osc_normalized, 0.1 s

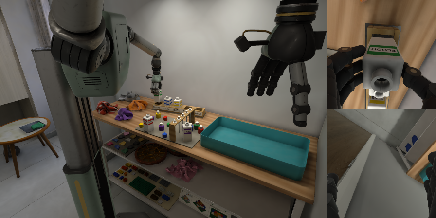R 515 -383 512, 0 0 -100, 0 100 0, 126, tips 0 -75 145, 23 74 147, 0 74 147, -23 74 147. L 217 756 153, -1 0 -100, 44 90 0, 45, tips 0 32 145, 23 -30 146, 0 -30 147, -23 -30 146. Base. Camera 289 -753 670, -2 91 -41, 100 0 -5

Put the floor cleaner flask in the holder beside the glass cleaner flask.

[0.000, 0.000, 0.000, 0.000, 0.000, 0.000, -1.00, 0.000, 0.000, 0.000, 0.000, 0.000, 0.000, 0.000, 0.000, 0.000, 0.000, 0.000, 0.000, 0.001, 0.002, -0.029, 0.000, 0.000, 0.000, 0.51, 0.000, 0.000, 0.000, 0.000, 0.000, 0.000, 0.000, 0.000, 0.000, 0.000, 0.000, 0.000, 0.000, 0.000, 0.000]
